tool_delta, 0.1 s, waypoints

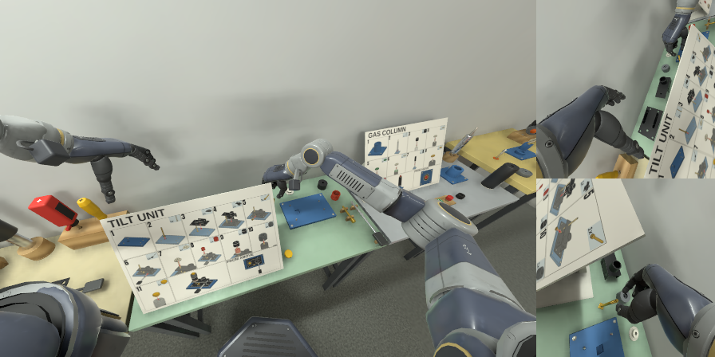R 20 499 409, 0 100 0, -92 0 39, 12, tips 15 28 124, 15 66 125, 6 43 75, -10 40 66, -21 39 60. L -320 308 294, 0 100 0, -41 0 -91, 96, tips 15 12 123, 21 -106 124, 4 -106 125, -13 -107 122, -28 -104 102. Base. Head 4 46. Camera 633, 0 72 70, 100 0 0

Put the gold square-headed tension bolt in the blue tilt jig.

R499500518499500501499t500500500i500500500m500500500r500500499l501500499 L500500500500500500500 B501501500
